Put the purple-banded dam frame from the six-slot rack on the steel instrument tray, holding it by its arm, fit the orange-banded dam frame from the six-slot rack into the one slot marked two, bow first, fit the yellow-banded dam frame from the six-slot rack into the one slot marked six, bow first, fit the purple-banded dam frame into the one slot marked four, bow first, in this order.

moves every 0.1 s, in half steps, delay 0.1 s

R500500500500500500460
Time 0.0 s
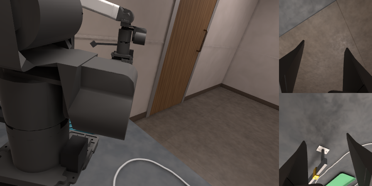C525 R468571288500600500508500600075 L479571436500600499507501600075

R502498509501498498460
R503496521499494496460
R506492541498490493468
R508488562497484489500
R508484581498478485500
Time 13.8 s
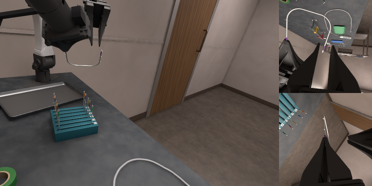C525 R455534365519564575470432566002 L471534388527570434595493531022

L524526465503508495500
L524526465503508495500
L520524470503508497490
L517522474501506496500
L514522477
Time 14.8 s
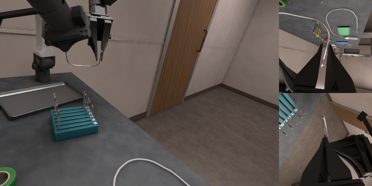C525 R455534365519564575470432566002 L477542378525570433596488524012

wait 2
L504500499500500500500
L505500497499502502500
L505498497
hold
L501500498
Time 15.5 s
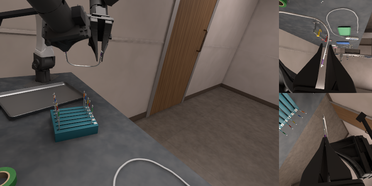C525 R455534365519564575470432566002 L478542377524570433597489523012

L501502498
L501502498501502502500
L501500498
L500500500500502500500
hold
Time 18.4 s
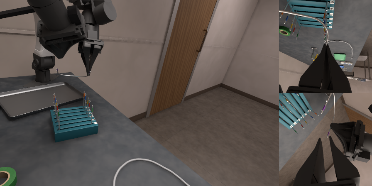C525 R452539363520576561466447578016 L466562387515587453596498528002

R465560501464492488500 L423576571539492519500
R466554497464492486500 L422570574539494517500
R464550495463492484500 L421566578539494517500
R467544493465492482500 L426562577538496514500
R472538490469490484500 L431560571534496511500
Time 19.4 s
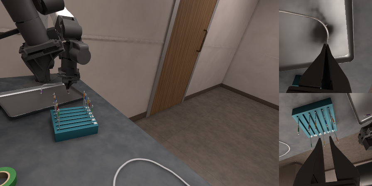C525 R439558362533591525451494587016 L438591414498600499594502534002

R497504497 L499514502
R499502498496500499500 L500508500
hold
L500502500
R498502499500500500500
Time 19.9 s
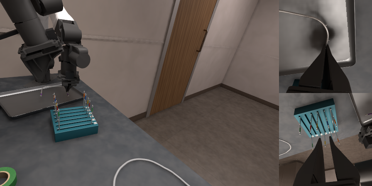C525 R439559361534591522450498587016 L438594415498600500594502534002

hold
hold
R500498500 L500504500
L502508501
L502512501
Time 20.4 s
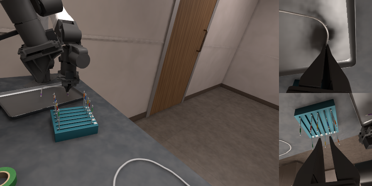C525 R438559361534592522450498587016 L438594415498600500594502534002

L502512501
L502512501
L502514501
L500514500
L500514500
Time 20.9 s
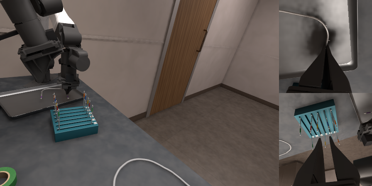C525 R438559361534592522450498587016 L438597414498600500594502534002

L502514501
L502514501
R500500500 L500500500500500500500
hold
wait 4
L502500501500500500514
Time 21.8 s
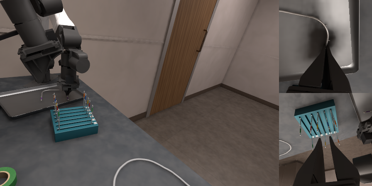C525 R438559361534592521450498587016 L438598414498600500594502534002

hold
hold
L502490501
L502476501501500498500
R504504509 L504456501501498498500
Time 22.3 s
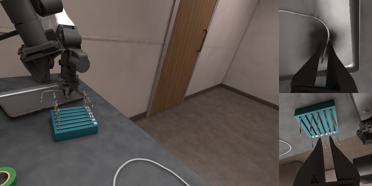C525 R438559361534592521450498587016 L438597414497600500594503534016

R510510523500498500500 L505440503501496498500
R519522538498498499500 L512430507501494498500
R524532550498496499500 L524428511501488496500
R523540545498496499500 L539436517500482494500
R517544536 L552446524500478494500
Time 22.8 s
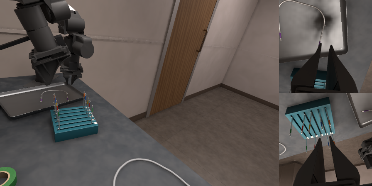C525 R441563367533592521449499586016 L440585415499600500593501538016

R510538523498498499500 L553458527500478494500
R505528512 L547466527502480494500
R501518504 L534476521501486496500
R499512502 L523484516501490498500
R501508502 L514490510
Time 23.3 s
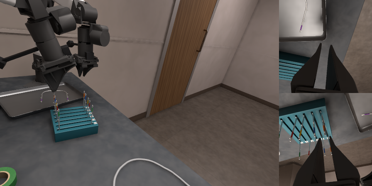C525 R443570372533592521448500585016 L451575420504600499585497552016

L509494506501498498500
hold
hold
R506508500 L502498501
R509516498
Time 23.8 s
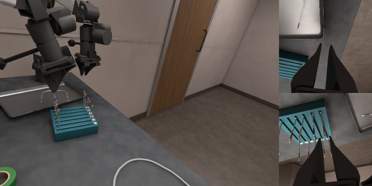C525 R443571372533592520448500585016 L453574421505600499584496555016

R506520500 L501498502502500501500
R504520499
R502518499
R502516499
R502512499
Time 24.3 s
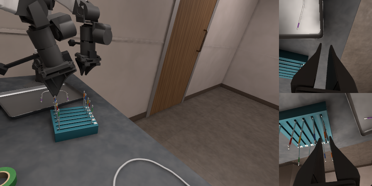C525 R444575372533592520448500585016 L453573421505600500584496555016

R502508499
hold
hold
hold
R502500501500500500485
hold
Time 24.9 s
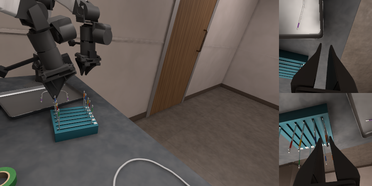C525 R444577371533592520448500585016 L453573421505600500584496555016

hold
hold
R501498502
R501486502
R499470502
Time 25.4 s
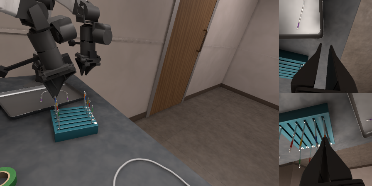C525 R444576371533592520448500585002 L453573421505600500584496555016

R499454502
R500442500
R498432499
R497424497
R497424495
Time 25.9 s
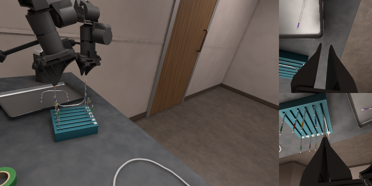C525 R444563371533592520448500585002 L453573421505600500584496555016

R499426496
R506436487
R514448473
R524468457
R531484446500498500500
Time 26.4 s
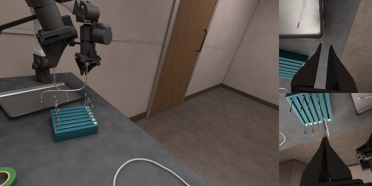C525 R446548368533592520448500585002 L453573421505600500584496555016

R534494441
R534502441
R530520450
R522538464501500498500
R513556481
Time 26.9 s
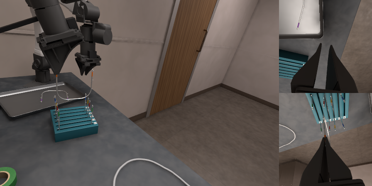C525 R453550355533592520448500585002 L453573421505600500584496555016

R505566495
R502564501
R499554502
R499538502
R500526500
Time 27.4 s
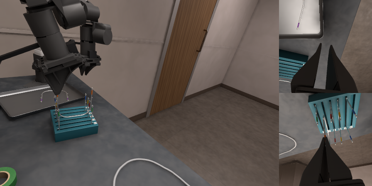C525 R454564353533592519448501585002 L453573421505600500584496555016

R499514502
R501508502
hold
hold
hold
R501502502
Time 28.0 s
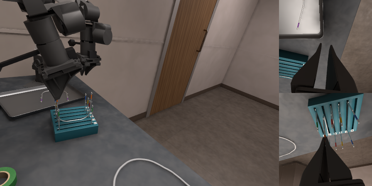C525 R454567353533592519448501585002 L453573421505600500584496555016

R501506504
R503508505502498501500
R503510503
R501512502
R502514501500498500500
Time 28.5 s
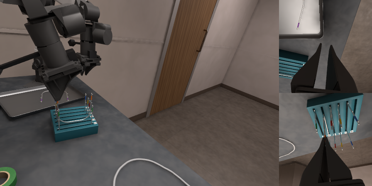C525 R454569353533592520448500585002 L453573421505600500584496555016

R502514501
R501514502
R501514502
R504514501
R502514501
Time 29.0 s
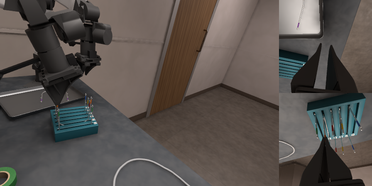C525 R454572353533592520447500585002 L453573421505600500584496555016

R502514501
R501512502
R501512502
R501514502
R499514502
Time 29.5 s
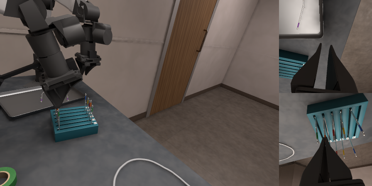C525 R454575353533592520447500585002 L453573421505600500584496555016

R501514502
R501514502
R501510502
hold
hold
R500500500500500500500
